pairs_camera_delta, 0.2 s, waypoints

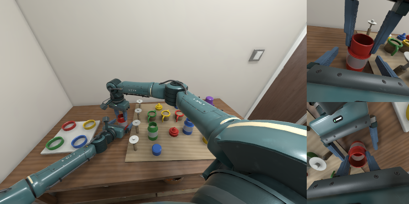R -192 94 623, -1 83 56, -93 -21 31, 45. L -192 130 646, 22 -27 94, 97 14 -19, 110. Base. Head -35 34. Camera 1333, 0 -83 -56

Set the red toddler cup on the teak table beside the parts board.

R: position x=+1 y=+0 z=+0 grip=+37 | L: position x=+0 y=+0 z=+0 grip=-40 | head pan=+0.1 tilt=+0.0
